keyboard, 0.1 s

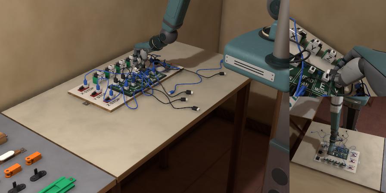R -34 802 1730, -21 97 10, -63 -21 74, 4, tips 14 33 124, 16 60 126, 6 45 63. Base. Camera 867, 0 49 87, 100 1 0

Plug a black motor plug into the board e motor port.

> d1 w1 i2 q2 l1 x4
